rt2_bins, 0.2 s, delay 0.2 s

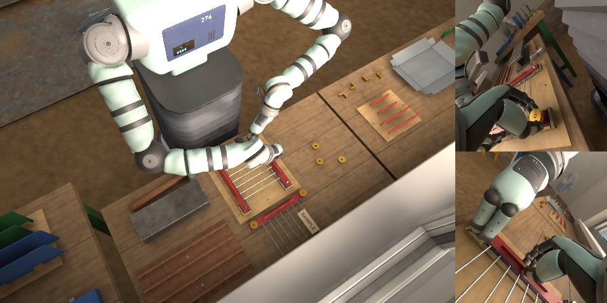R 417 91 31, -1 0 -100, 0 100 0, 1, tips 12 33 104, 21 46 105, 4 46 105. L 318 90 37, 0 0 -100, -42 91 0, 17, tips 11 -24 104, 19 -54 105, 6 -53 105. Base. Camera 709 -263 1001, -37 22 -90, 52 85 0

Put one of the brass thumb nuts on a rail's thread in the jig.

0 128 128 128 128 128 128 255 128 128 128 128 128 128 128 128 128 128 128 128 128 128 128 242 126 146 134 130 117 132 129 119 131 128 128 128
